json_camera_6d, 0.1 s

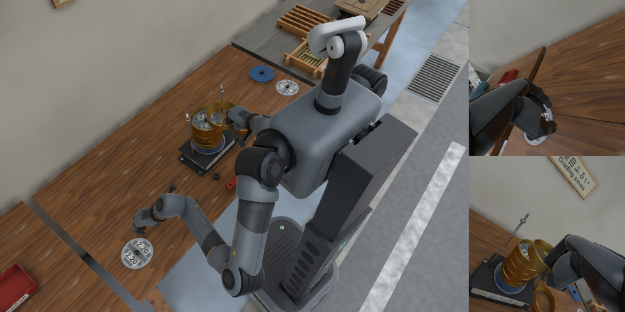R -11 -116 1305, -22 28 93, -57 -81 11, 0, tips 17 38 122, 24 53 125, 6 52 124, -14 58 120. L -313 253 1279, 0 57 82, 100 0 0, 27, tips 17 -25 124, 26 -69 124, 6 -68 125, -15 -69 121. Base. Camera 1274, 0 -58 -82
{"right": {"position": [-0.011, -0.116, 1.305], "rotation": [-0.789, 0.512, -0.338, -0.573, -0.812, 0.109], "gripper": 0.000, "thumb": [0.017, 0.038, 0.122], "index": [0.024, 0.053, 0.125], "middle": [0.006, 0.052, 0.124], "ring": [-0.014, 0.058, 0.120]}, "left": {"position": [-0.313, 0.253, 1.279], "rotation": [-0.003, -0.823, 0.568, 1.000, -0.001, 0.003], "gripper": 0.027, "thumb": [0.017, -0.025, 0.124], "index": [0.026, -0.069, 0.124], "middle": [0.006, -0.068, 0.125], "ring": [-0.015, -0.069, 0.121]}, "base": [0.000, 0.000, 0.000]}

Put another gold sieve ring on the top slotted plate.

{"right": {"position": [-0.033, -0.125, 1.315], "rotation": [-0.685, 0.606, -0.404, -0.679, -0.732, 0.052], "gripper": 0.000, "thumb": [0.022, 0.071, 0.105], "index": [0.022, 0.030, 0.113], "middle": [0.006, 0.045, 0.120], "ring": [-0.014, 0.053, 0.119]}, "left": {"position": [-0.341, 0.299, 1.267], "rotation": [-0.037, -0.823, 0.567, 0.999, -0.028, 0.025], "gripper": 0.026, "thumb": [0.017, -0.024, 0.124], "index": [0.025, -0.069, 0.124], "middle": [0.006, -0.068, 0.125], "ring": [-0.015, -0.069, 0.121]}, "base": [0.000, 0.000, 0.000]}
